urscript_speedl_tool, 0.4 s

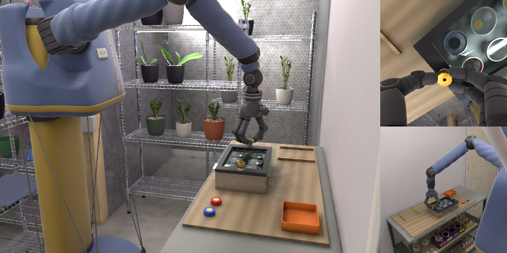R 241 443 1395, 0 100 0, -84 -1 -54, 18, tips 0 -22 158, 15 18 159, -15 20 159. Base. Camera 551, 0 26 97, 100 1 0

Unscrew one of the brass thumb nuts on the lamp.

speedl(in_tool([-0.001, 0.000, -0.001, -0.01, 0.02, -1.93]), a=5)
rq_move(249)
set_thumb([0.000, 0.000, 0.000])
set_index([0.000, 0.000, 0.000])
set_middle([0.000, 0.000, 0.000])
set_base([0.000, 0.000, 0.000])
